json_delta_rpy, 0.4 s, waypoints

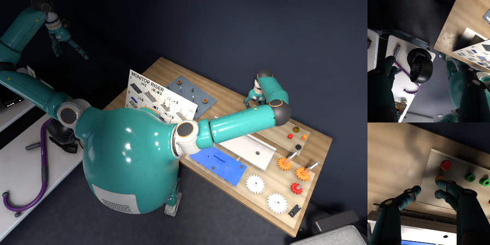R 449 -506 915, 0 -2 -100, -3 -100 2, 31, tips 0 -24 146, 12 23 147, -12 24 147. L 332 409 1216, -1 -1 -100, 0 -100 1, 126, tips 0 75 145, 12 -74 147, -12 -74 147. Base. Camera -321 -329 1876, 51 16 -84, 24 -97 -3

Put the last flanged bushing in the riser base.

{"right": {"position": {"x": -4.8, "y": -30.1, "z": -12.0}, "rotation": {"roll": -0.4, "pitch": -0.1, "yaw": 4.2}, "thumb": {"thumb_x": 0.0, "thumb_y": -0.1, "thumb_z": 0.0}, "index": {"index_x": 0.0, "index_y": -0.8, "index_z": -0.1}, "middle": {"middle_x": 0.0, "middle_y": 0.1, "middle_z": -0.1}}, "left": {"position": {"x": -0.5, "y": 0.7, "z": 0.0}}, "base": {"forward": -1.1, "left": -0.6, "turn_left": 0.0}}
